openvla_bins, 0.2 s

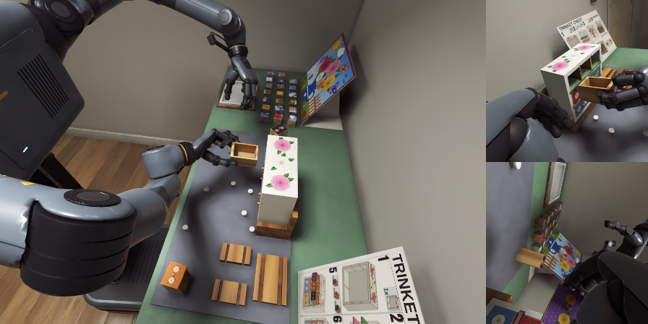R -28 -27 714, 92 28 28, 8 -83 55, 49, tips 17 13 124, 26 78 125, 6 78 124, -14 43 56. L -23 -205 790, -30 81 51, -73 -54 42, 59, tips 17 -9 124, 27 -84 125, 6 -84 124, -13 -40 66. Base. Camera 719, 2 -64 -77

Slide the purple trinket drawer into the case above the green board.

133 121 124 113 142 125 91 128 128 128 128 128 128 128 128 128 128 128 128 128 128 128 128 128 128 157 128 128 128 128 128 128 128 128 128 128 128 128 128 128 128
